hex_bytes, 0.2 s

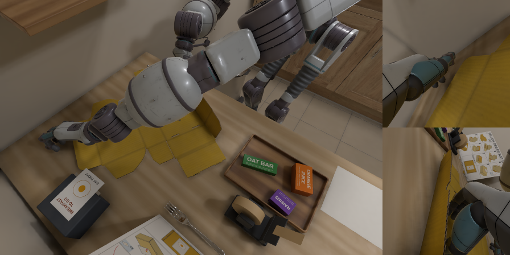R -63 578 535, -43 89 -14, 22 -5 -98, 58, tips 18 19 153, 27 97 154, 6 98 154. L -399 599 298, -38 90 -20, 92 35 -18, 0, tips 83 -117 98, 33 -100 130, 7 -105 138. Base. Camera 1381, 0 84 55, 100 0 0

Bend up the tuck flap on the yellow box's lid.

8008008008008008008BF7FD7C98047FE82680780181680083783E8437FF811804FFF800800800800800800800800800800800800
